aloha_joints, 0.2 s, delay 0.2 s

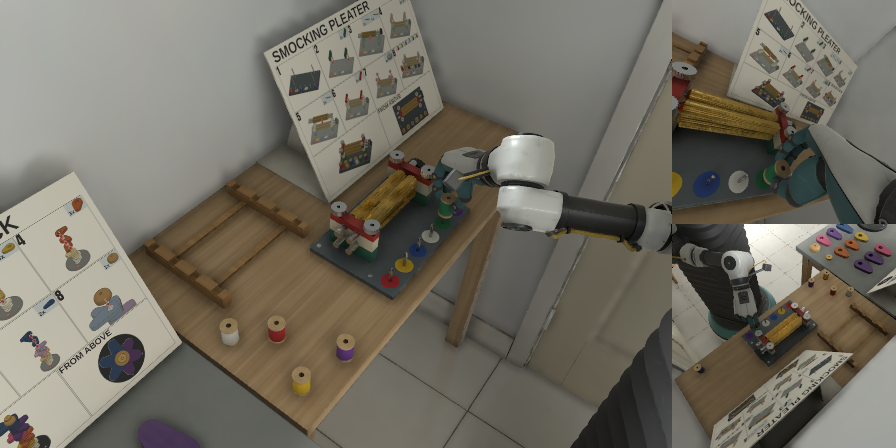R joints -2 11 98 -29 -75 65, 409 -393 73, 7 -11 -99, 50 -86 12, 20, tips 15 28 124, 24 63 125, 6 63 125, -10 42 56, -22 41 51. Torso joints 408. Base. Camera 536 402 789, 6 -70 -71, -99 -12 3
[-0.032, 0.188, 1.718, -0.498, -1.307, 1.133, 0.20, 0.015, 0.028, 0.124, 0.024, 0.063, 0.125, 0.006, 0.063, 0.125, -0.010, 0.042, 0.056, -0.022, 0.041, 0.051, 0.408, 0.000, 0.000, 0.000]

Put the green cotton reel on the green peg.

[-0.035, 0.183, 1.686, -0.507, -1.278, 1.149, 0.05, 0.016, 0.041, 0.120, 0.023, 0.057, 0.123, 0.006, 0.057, 0.123, -0.011, 0.042, 0.056, -0.021, 0.041, 0.051, 0.408, 0.000, 0.000, 0.000]
